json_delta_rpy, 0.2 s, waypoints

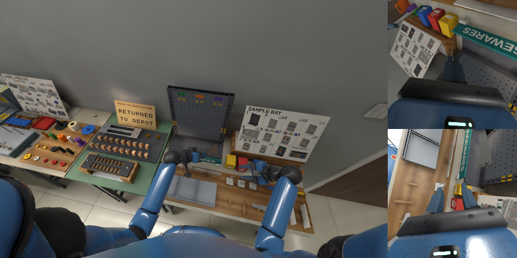R 426 -221 199, 32 57 -75, 84 19 50, 43. L 508 -19 197, 46 -66 -60, 41 75 -52, 2. Base. Camera 106 6 925, 62 5 -78, 8 -100 0

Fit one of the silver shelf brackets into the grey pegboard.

{"right": {"position": {"x": -25.0, "y": -32.5, "z": -31.1}, "rotation": {"roll": -4.0, "pitch": 6.8, "yaw": -5.8}}, "left": {"position": {"x": 19.9, "y": 40.9, "z": -8.6}, "rotation": {"roll": 3.7, "pitch": -6.1, "yaw": 5.1}, "grip": 0.00}, "base": {"forward": 0.1, "left": 0.1, "turn_left": 0.0}}
